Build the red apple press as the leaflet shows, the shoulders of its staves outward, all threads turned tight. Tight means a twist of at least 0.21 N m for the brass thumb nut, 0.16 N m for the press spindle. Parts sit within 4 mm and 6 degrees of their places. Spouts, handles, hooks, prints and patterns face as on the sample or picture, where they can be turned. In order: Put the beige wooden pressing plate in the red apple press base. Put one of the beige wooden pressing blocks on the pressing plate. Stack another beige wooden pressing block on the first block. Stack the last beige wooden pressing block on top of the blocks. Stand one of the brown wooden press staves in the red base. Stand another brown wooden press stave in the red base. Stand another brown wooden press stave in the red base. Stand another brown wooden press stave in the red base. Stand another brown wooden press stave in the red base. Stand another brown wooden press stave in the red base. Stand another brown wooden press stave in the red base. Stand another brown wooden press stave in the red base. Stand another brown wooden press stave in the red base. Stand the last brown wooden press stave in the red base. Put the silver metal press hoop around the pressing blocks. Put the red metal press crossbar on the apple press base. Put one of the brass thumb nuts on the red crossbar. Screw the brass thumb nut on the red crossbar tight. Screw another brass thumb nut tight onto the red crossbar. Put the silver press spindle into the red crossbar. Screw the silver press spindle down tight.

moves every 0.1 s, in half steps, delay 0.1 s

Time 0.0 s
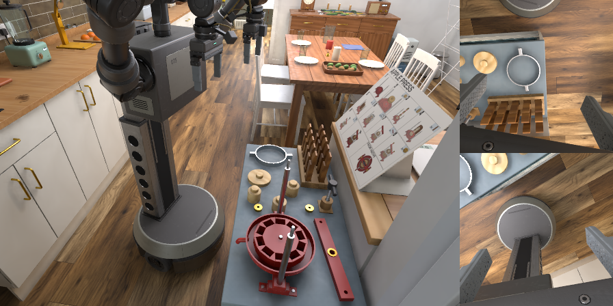C537 R486577442500600500458500409110e446513394 L525580511500600500542500591110e535511573

hold
R500496500 L500496500
R500484500e500484500 L500484500e500484500
R500468500e500468500 L500468500e500468500
R499452502e499454502 L499452502e500454500
R499444502e497450505 L499444502e494450501
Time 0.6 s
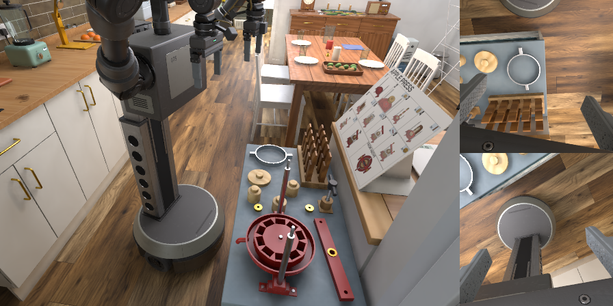C537 R487574442500600500458500409110e445510394 L525576511500600500542500591110e535507573

R500446500e498450503 L500446500e494450501
R500454500e500454500 L500454500e498454499
R500456500e501456498 L500456500e501456498
R500458500e501456498 L500458500e501456498
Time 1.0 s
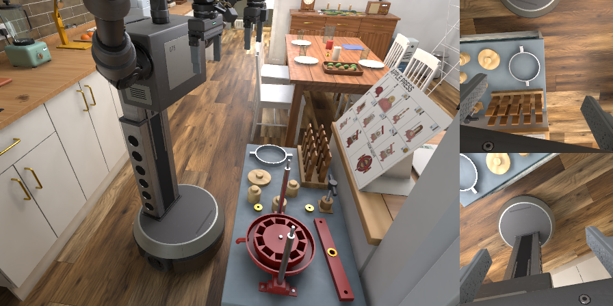C537 R486563442500600500458500409110e445500394 L525566511500600500542500591110e534498574

R500454500e500454500 L500454500e500454500
R500454500e500454500 L500454500e500454500
R499454502e500454500 L500454500e500454500
R499462502e502458497 L500462500e506458499
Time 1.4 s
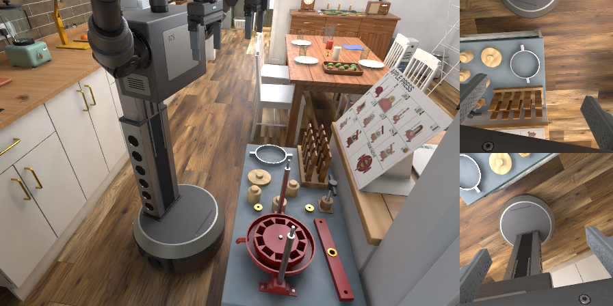C537 R487554442500600500458500409110e445491394 L525557511500600500542500591110e534489574

R500476500e505470493 L500476500e508470498
hold
L500500500
hold
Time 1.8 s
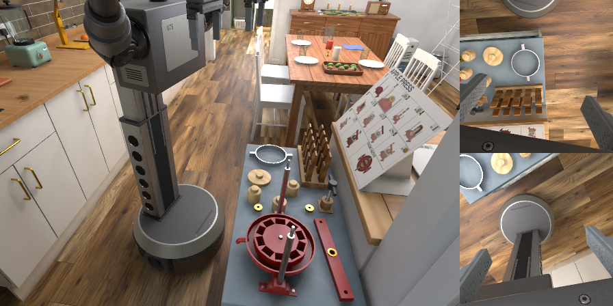C537 R486549442500600500458500409110e446485393 L525552511500600500542500591110e535482573

hold
hold
B498500497
B492500488
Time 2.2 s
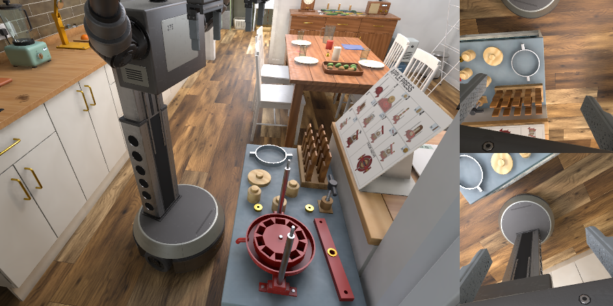C537 R486549442500600500458500409110e446485394 L525552511500600500542500591110e535483573

B482500473
R493498500 B471501457
R486498500 L488496499 B462502443
B456503434
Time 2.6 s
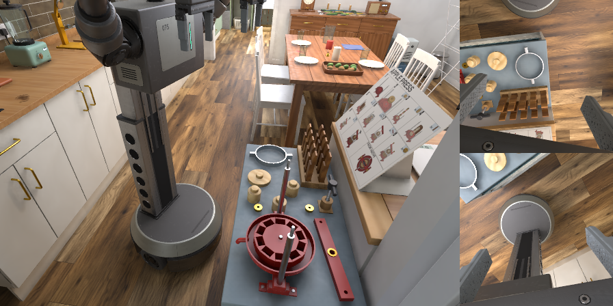C537 R477550441499600500452500412110e431485396 L520552507499600500548500588110e533483569

L490496500 B452503430
B450503428
B450503428
B453503430
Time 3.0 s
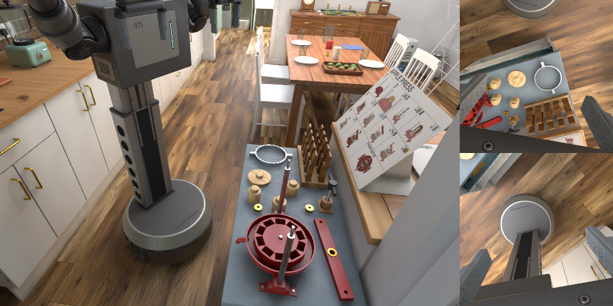C537 R440549443500600500435501424110e389485408 L496552499500600500565500576110e523483557

R501498503 B458503438
B465502449
B474501464
B484501478
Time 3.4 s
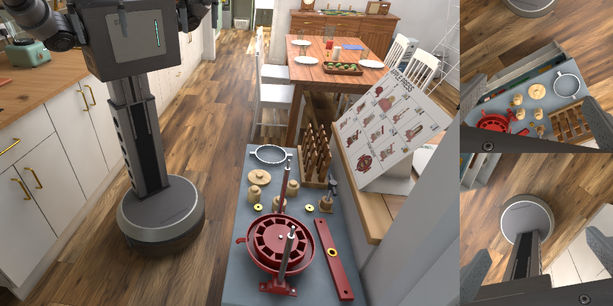C537 R410549452501600500422500437110e353485426 L475551496500600500578500563110e513483547

L513504499 B495501490
R512502496 B504501493
B512500485
B519500473
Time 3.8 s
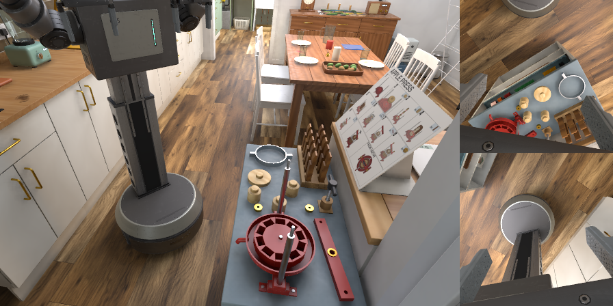C537 R405549454500600500419500441110e346485431 L472552496500600500580500559110e511483545

R496500495 B526500463
B532499454
R498500496 L499500494 B538498444
B543498437
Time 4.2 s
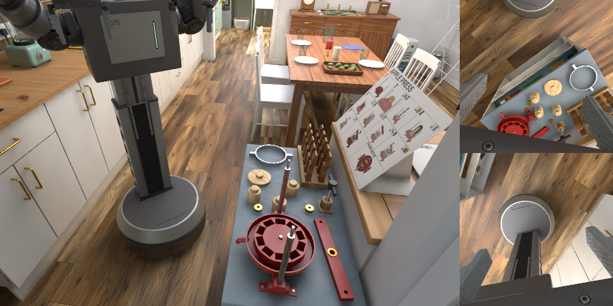C537 R402549445500600500414500449110e341485427 L472552480500600500586500552110e516483526

B547497434
B552497426
B555496422
B558496418
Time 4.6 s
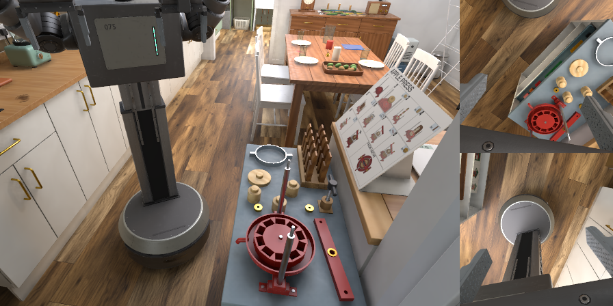C537 R392549428500600500406500466110e328485422 L468552449500600500594500534110e519483486

B560495416
B561495416
B561495416
R496500502 B560495417
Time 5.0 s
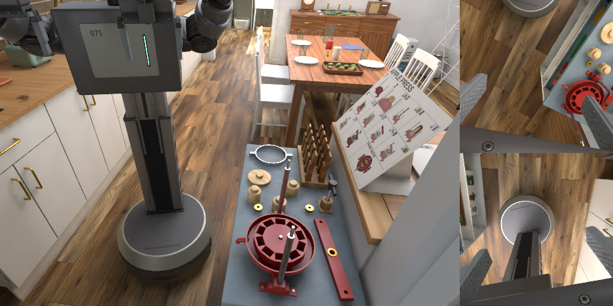C537 R375549409500600500401500489110e312485420 L454552412500600500599500511110e512483435

B557495421
B554496426
B552496430
B547496437
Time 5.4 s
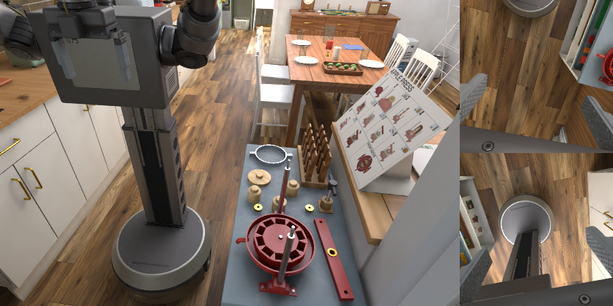C537 R354549396500600500401500513110e296485421 L431552379500600500599500487110e494483389

B542497442
B536497452
B530498461
R504498505 B524498470
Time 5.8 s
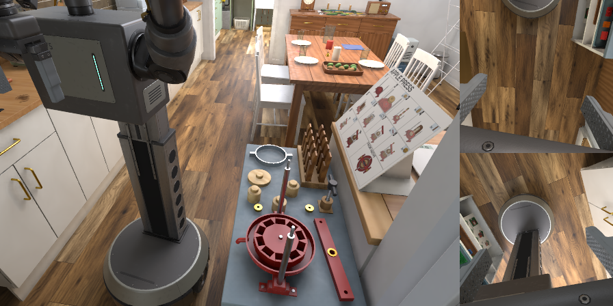C537 R337549389500600500405500531110e284485424 L410552359500600500595500470110e474483358

R505498503 B517499479
L505498503 B509499488
R506498502 L507498505
R505498503 B501499503
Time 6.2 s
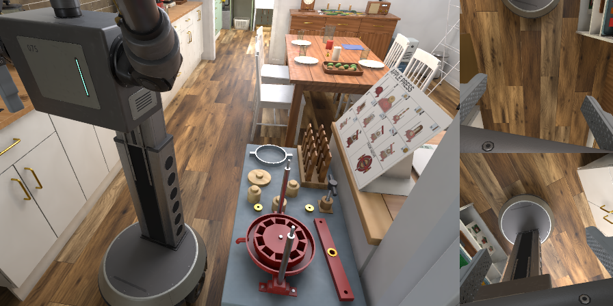C537 R330550387500600500407500537110e280485425 L401552352500600500593500463110e465483346

B503499511
L500500500 B506499520
B508499528
L500502493 B509499537
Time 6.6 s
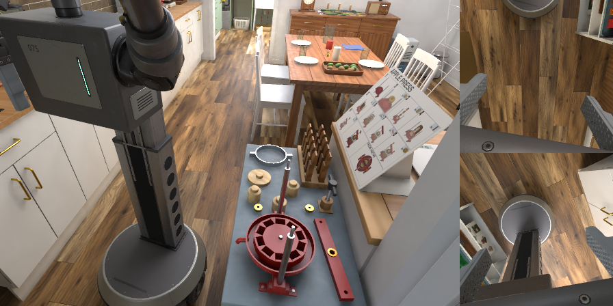C537 R332549385500600499406500534110e280485420 L404551352500600500594500466110e467483347

B511499545
R504498501 B513500552
B515500559
L503500499 B517500567
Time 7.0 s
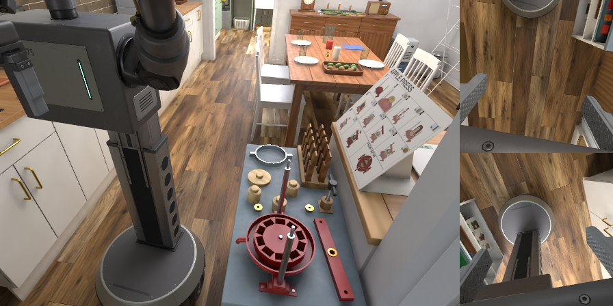C537 R338549372500600500403500523110e283485402 L414552348500600500597500477110e477483350

L502502497 B518500571
B520501578
R504500498 B520501583
B521501587
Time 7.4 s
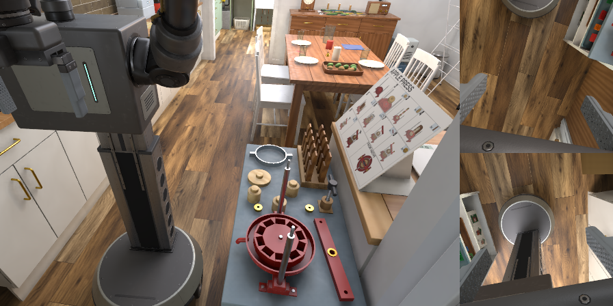C537 R352549353500600500400500505110e292485373 L431552344500600500600500496110e493483359

B522501590
B524502593
B524502596
B523502594
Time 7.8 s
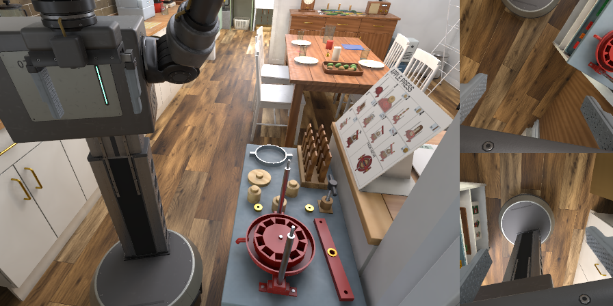C537 R374549335500600500402500481110e311485339 L452552345500600500598500520110e509483374

B523502594
B523502593
B523502592
B522502588
